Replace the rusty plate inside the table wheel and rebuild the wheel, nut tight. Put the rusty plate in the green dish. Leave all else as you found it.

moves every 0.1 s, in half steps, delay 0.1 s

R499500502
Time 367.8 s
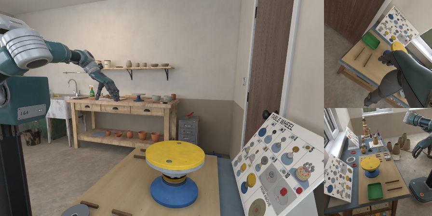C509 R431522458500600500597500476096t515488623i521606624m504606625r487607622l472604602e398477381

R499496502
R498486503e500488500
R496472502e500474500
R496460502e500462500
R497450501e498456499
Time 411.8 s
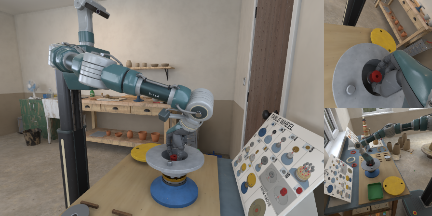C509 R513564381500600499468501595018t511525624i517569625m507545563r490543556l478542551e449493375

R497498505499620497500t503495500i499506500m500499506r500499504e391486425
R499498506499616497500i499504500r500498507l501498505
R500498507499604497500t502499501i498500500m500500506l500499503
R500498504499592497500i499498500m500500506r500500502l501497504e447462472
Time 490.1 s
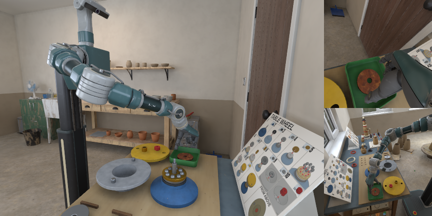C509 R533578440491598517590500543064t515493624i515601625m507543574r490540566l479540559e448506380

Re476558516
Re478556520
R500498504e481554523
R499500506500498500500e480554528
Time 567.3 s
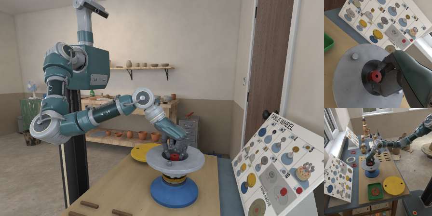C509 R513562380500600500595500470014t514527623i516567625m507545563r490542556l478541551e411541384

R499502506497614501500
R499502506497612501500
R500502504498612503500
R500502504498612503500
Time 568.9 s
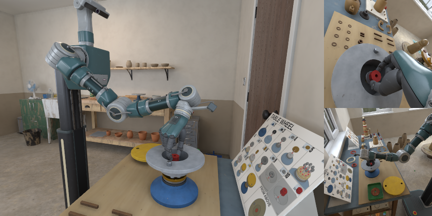C509 R513563380500600500432500427014t517527624i515567625m507545563r490542556l478541551e454533432

R499500502500406500500t499498500i500501500e417566437
R497502505502384501500t500498500i501501500
R499502506502380501500t499498500i500502500e405554444
R501498506500380500500t500497500i500503500e406538423
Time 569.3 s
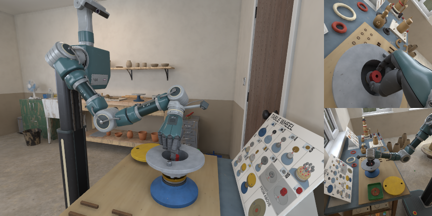C509 R513563380500600500480500402018t517524624i515569625m507545563r490542556l478541551e440544422

R501498503500380500500m500500501r500500501e407518393
R499500502502380501500t500498500l500500501e412502391
R499500502503382499500t499499500i500501500m500499505r500500503l500500503
R500498504503382499500t499499500m500500506r500499503l500499503
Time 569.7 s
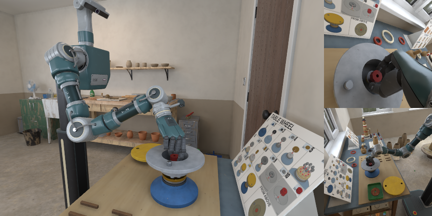C509 R513563380499600499559500419022t516521624i515572625m507545563r490542557l478541551e422548404

R500498504503382499500t499499500i500501500m500500506r500497504l501498505
R500498500503380499500m500500506r500498506l501498504
R499498497504380498500m500499505l500500503
R499496497504382498500l500500502
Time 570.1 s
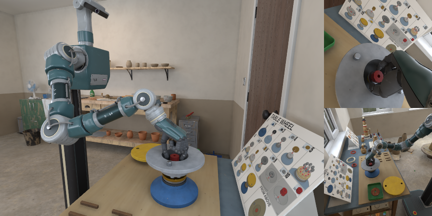C509 R513563381499600499599501488023t516521624i515573625m507544571r490540562l479539556e412543388

R500496500504382498500r500500502l500500502e545448462
R500496500503382499500
R501496503503380499500
R499496502503382499500
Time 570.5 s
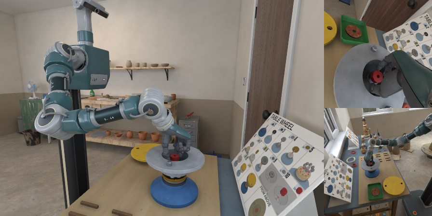C509 R513563381499600499576501565023t515520624i515573625m507543574r490540565l478539559e419532379

R499496502503382499500
R499498502503382499500
R499496502500382500500
R499496502500382500500
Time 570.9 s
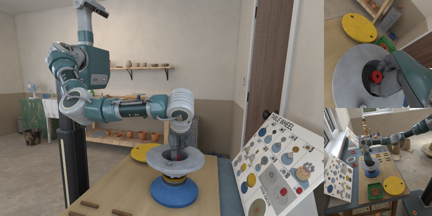C509 R513564381500600500503500600023t515520624i515573625m507543574r490540566l478539559e439519381

R496496502500388500500
R496496502499426502500
R494496501
hold
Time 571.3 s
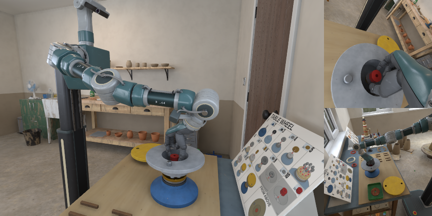C509 R514563381500600501437499578023t515520624i515573625m507543574r490540566l478539559e457505391

hold
hold
hold
hold
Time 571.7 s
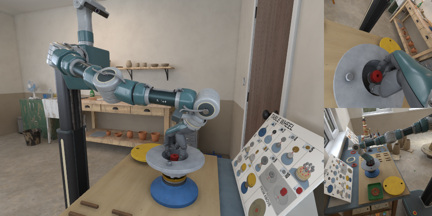C509 R513563380500600500435500576023t515520624i515573625m507543574r490540566l478539559e458504391

R495498509
hold
hold
hold
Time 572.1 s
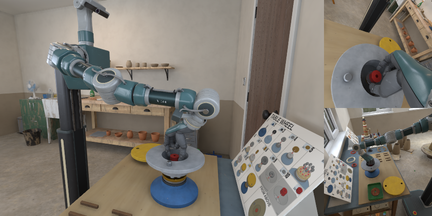C509 R513563381500600500436500576023t515520624i515573625m507543574r490540566l478539559e457505391

R496498502500502500500t500502500i500499500
R496498502500504500500t500507500i500493500
R496498502500510500500t500502500i500497500
R496498502500518500500t500505499i501495499m500500499
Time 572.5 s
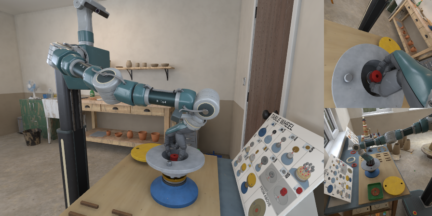C509 R513563381500600500437500578018t516524624i515570625m507543574r490540566l478539559e457505391

R496498502498538499500t500511498i501490498m500500497r500500497l501500498e473516471
R495498504499560497500t501518496i502484496
R495500504498584499500t501516496m500500497r500500497l501500497
R495500504500602500500t503517496i502485496m500500497r500500497
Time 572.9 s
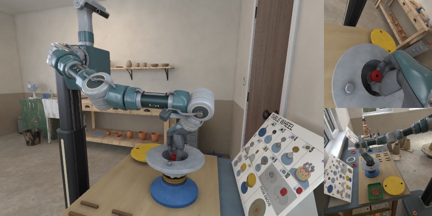C509 R513563381500600499464501593014t514526624i516567625m507543571r490540563l479539557e451509385

R497500505500610500500m500500497r500500497l500500498
R497500505499612497500m500500497r500500497l500500498
R498500503498612499500m500500497r500500497l500501498
R498500503498612499500
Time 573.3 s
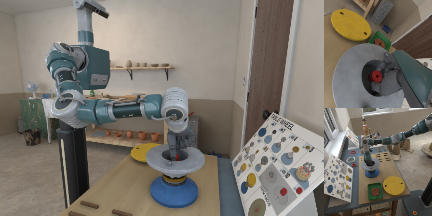C509 R513563380500600499538501593014t513526624i516566625m507543567r490540560l479539555e432522377

R498500503498612499500t505517495m500500497r500501498l500501498
R497500505498612499500
R497500505498612499500
R499500506498612499500t506516496m500501499r499501499l500501498
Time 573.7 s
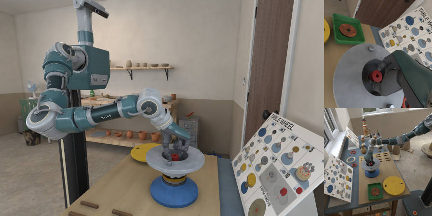C509 R513563380499600500592501539013t513527624i516567625m507543564r491540558l479541552e414532376

R499500506498612499500e489546545
R500498504498612499500
R499500506497612501500m500501499r500501499
R499498506497612501500
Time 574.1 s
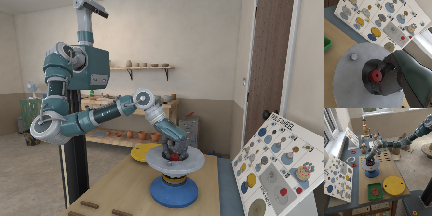C509 R513563380500600501593500464014t515527624i516567625m507544563r490541557l478542551e410540383

R499498506497612501500
R499498506497612501500
R499498506496612502500
R500498504496612502500
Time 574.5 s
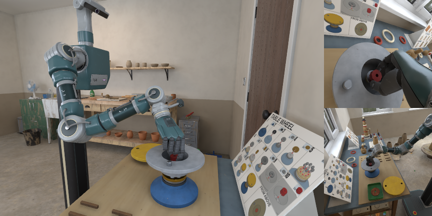C509 R513563380501600501541500409014t516528624i516568625m507545563r490542556l478542551e421546398

R500498504496608502500
R501496503497602501500e590468582
R502494501497602501500e601456619
R499496502499606502500e610434630
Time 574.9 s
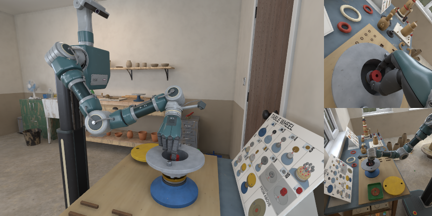C509 R513563380501600500469501405014t516527624i516567625m507545563r490542556l478542551e439543413

R497498508498578503500e585436590
R499498509498538503500e542462538
Re514486508
hold
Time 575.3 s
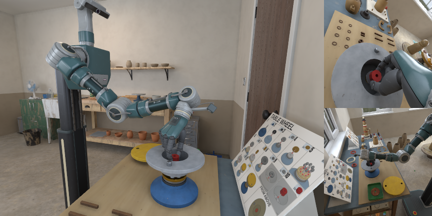C509 R513564380500600500431500428014t516527624i516567625m507545563r490542556l478542551e454533431

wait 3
R499496502
hold
hold
R500496500500494500500t501511497i501490497r500501500
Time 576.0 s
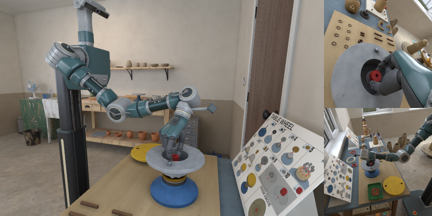C509 R513564380500600500431500428014t517527624i516567625m507545563r490542556l478542551e454533431

R500496500500480500500t500503500i500498500r500501500e487512487
R501496498501444498500t500499500i500501500r500499500e453542459
R500496500501408498500t500498500r500499500e419564433
R498500503500386500500t501498500i501501500
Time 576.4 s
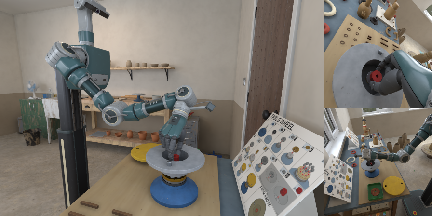C509 R513563380500600500452500412017t517525625i515569625m507545563r490542556l478542551e450536428

R497500505502380501500t500498500i501502500e405554444
R500498504502380501500t499495500i500504500m500499503r500499502l500499501e405538425
R501498503501382498500t498496500m500499507r500499506l501498505e407516393
R499500502503382499500m500498507l500499504
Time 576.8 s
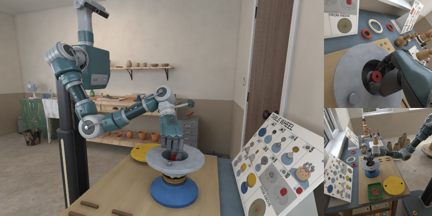C509 R513563380500600500531500405022t517521625i516571625m507544564r490541557l478541551e431548415

R497500501503382499500i499501500m500499507l500499503
R498498503503380499500m500500505r500500502l500499504
R498498503503380499500r500500502l501499504
R500496500503382499500i500501500r500500502
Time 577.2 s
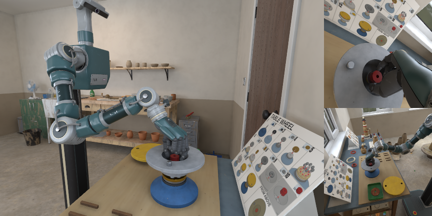C509 R513563380499600499591501459023t515520625i515573625m507543573r490540563l478539557e416547396

R499498497504382498500m499500501r500500502
R498498499504382498500r500500502l500500501
R498496499504382498500
R500494500504382498500
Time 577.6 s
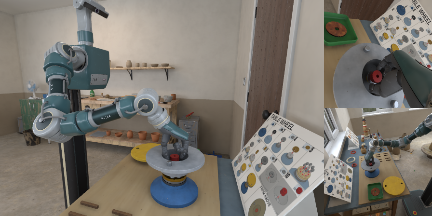C509 R513563380499600499592501539024t515520625i515574625m506543574r490540565l479539559e413537382

R499496502503382499500
R499496502503382499500
R499496502503382499500
R499494502502382501500
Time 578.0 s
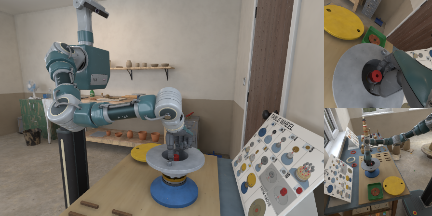C509 R513563380500600499534500594024t515520625i515574625m506543574r490540566l479539559e428526378

R499496502502382501500
R499496502500382500500
R496496502500390500500
R496494502499428502500
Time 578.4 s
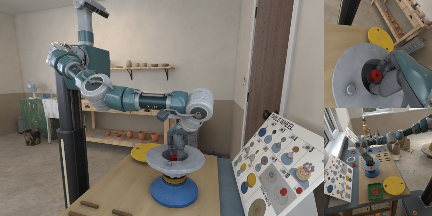C509 R514563380501600500454500589024t515520625i515574625m506543574r490540566l479539559e451510385

R494496501499470502500
hold
hold
R497498505498500499500
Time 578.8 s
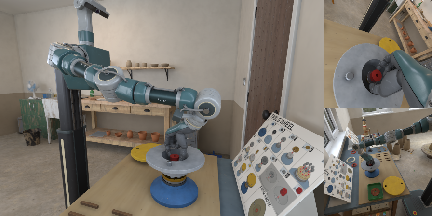C509 R514563380500600500436500577024t515520625i515574625m506543574r490540566l479539559e458503391

hold
hold
hold
hold
R493498503
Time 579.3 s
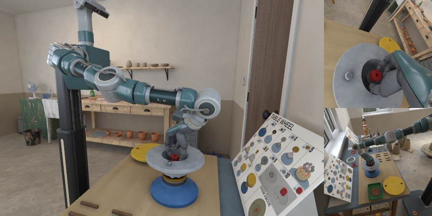C509 R514563380500600500436500577024t515520625i515574625m506543574r490540566l479539559e458503391

R492498505
R492498505
hold
hold
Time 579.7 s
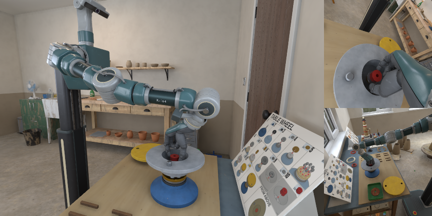C509 R513563380500600500436500577024t515520625i515574625m506543574r490540566l479539559e457504390

R494498506500502500500t500504500i500498500
R493498507500504500500t500506500i500492500
R494498506500510500500t500506500i500490500
R497498505500518500500t500505500i500495500
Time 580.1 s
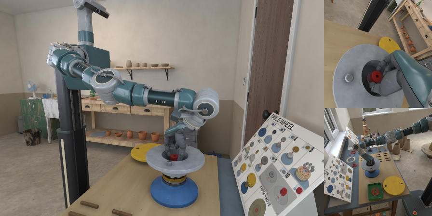C509 R513563380500600500437500578018t515524625i515570625m506543574r490540566l479539559e456505390

R497498505500538500500t500503499
R497500505498560499500t501509498i501492498m500500498r500500499l500501499e453530462
R495500504498584499500t501516496i502486496m501500497r500500497l501500497
R495500504498600499500t502518495i502484495
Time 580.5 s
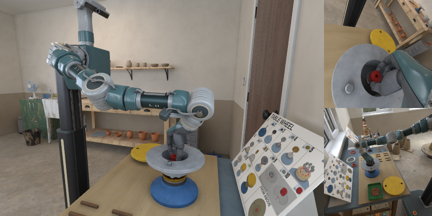C509 R513563381500600499464501593015t514526624i516567625m506543573r490540565l479539559e451509385

R495500504500610500500t503519495i502484495m500500497r500500497l501501497
R495500504500612500500t505518495m500500497r500500497l501500497
R496500502500612500500m500500497l500500498
R498500503498612499500t506518495m500500497r500500497l500500498
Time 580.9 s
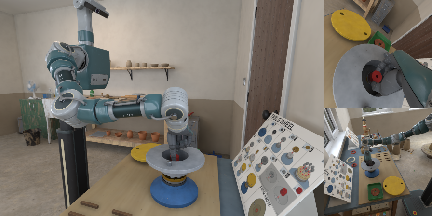C509 R513563380499600499538501593013t512527624i516566625m506543569r490540561l479539555e432522377

R497500505498612499500
R497500505498612499500m500500497r500501497l500501498
R497500505498612499500
R497500505498612499500t506517495m500500497l500501498e463542529
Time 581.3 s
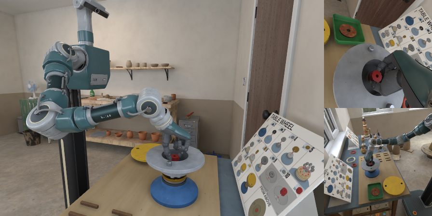C509 R513563380499600500592501539013t513527624i516567625m507543566r491541558l479540553e414531376

R499500506498612499500m500501498r499501499
R499500506497612501500
R499500506497612501500
R499500506497612501500t505516496m500501499r500501499l500501499
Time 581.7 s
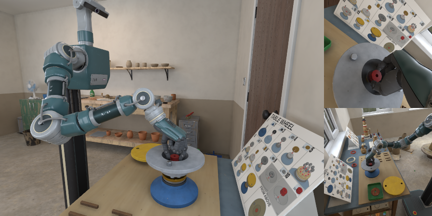C509 R513563380500600501593500464013t515528624i516568625m507544563r490542557l478541551e410540383

R499500506497612501500
R499500506496612502500
R499500506496612502500
R499500506496612502500
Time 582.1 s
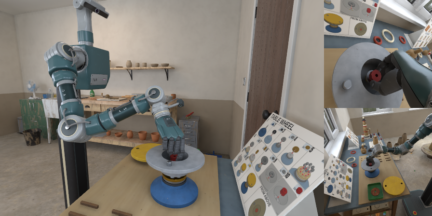C509 R512563380501600501541500409014t517528624i516568625m507545562r490542556l478542551e421546398

R499500506498606503500
R501498503499602502500t501516495i502482495r500501500e590472582
R500496500497602501500e600460616
R499498502497606501500e609436628
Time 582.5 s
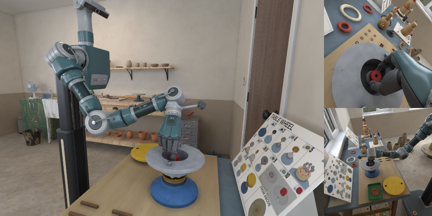C509 R513563380501600501469501405015t516526624i515566625m507545562r490543556l478542551e439542413

R497500508498578503500t503519495i502486496e582436591
R498500511498536503500
hold
hold
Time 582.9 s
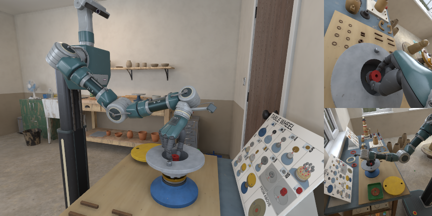C509 R512564380500600500431500427014t516526624i515566625m507545562r490543556l478542551e454533431

R500500504500494500500t501516496i502486496
R501500503500482500500t501507499i501493499e489512488
R500498500500446500500t500499500i500499500e453542459
R500500500500408500500i500501500e419564433
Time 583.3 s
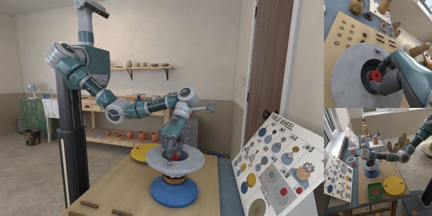C509 R513564380500600500438500422015t517527624i515568626m507545562r490543556l478542551e453534431

R501500503502384501500t499498500
R500500504502380501500t499498500i500502500e405554444
R500498504500380500500t499497500i500503500e405538425
R500498504501380498500t499496500i500505500m500499505r500498503l500498504e404516393
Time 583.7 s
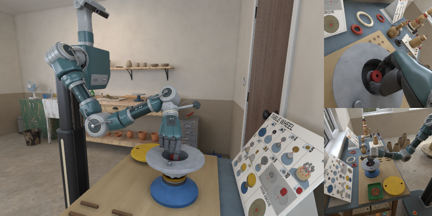C509 R513564380500600500510500401019t517524625i515570626m507545562r490543556l478542551e436546419

R499498502503380499500m500498507r500499503l500499503
R499498502503382499500t499498500i500502500m500499508r500498506l501498506e424488403
R501498503503382499500m500500506l501499503
R501496503503382499500m500500505l500500502
